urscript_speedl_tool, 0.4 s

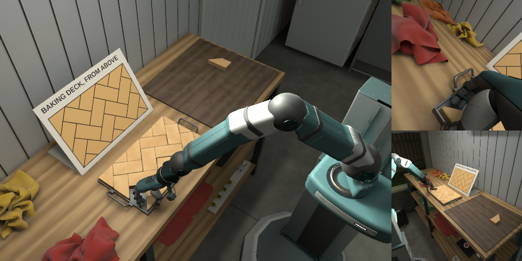R -133 1084 599, 0 98 -18, -97 5 24, 34, tips 15 22 124, 21 71 125, 4 72 125. Base. Camera 1114, 2 76 65, 100 -3 0

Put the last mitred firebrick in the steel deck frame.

speedl(in_tool([-0.017, -0.005, -0.083, -0.01, 0.00, 0.04]), a=5)
rq_move(163)
set_thumb([0.000, 0.000, 0.000])
set_index([0.000, 0.000, 0.000])
set_middle([0.000, 0.000, 0.000])
set_base([0.000, 0.000, 0.000])
